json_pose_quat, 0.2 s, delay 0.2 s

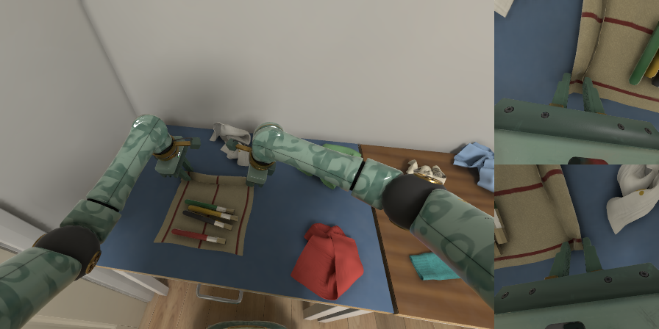R 529 -12 807, 17 18 -97, 98 -17 14, 22. L 552 188 805, 10 -23 -97, -98 15 -14, 22. Base. Head 0 52. Camera 136 0 1383, 62 0 -79, 0 -100 0
{"right": {"position": [0.529, -0.012, 0.807], "rotation": [0.015, -0.753, -0.646, -0.125], "gripper": 0.022}, "left": {"position": [0.552, 0.188, 0.805], "rotation": [0.036, 0.640, -0.758, 0.119], "gripper": 0.022}, "base": [0.000, 0.000, 0.000], "head": [0.002, 0.907]}

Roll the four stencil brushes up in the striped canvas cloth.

{"right": {"position": [0.524, -0.003, 0.838], "rotation": [0.014, -0.757, -0.643, -0.116], "gripper": 0.074}, "left": {"position": [0.556, 0.196, 0.839], "rotation": [0.041, 0.639, -0.760, 0.116], "gripper": 0.050}, "head": [0.002, 0.908]}
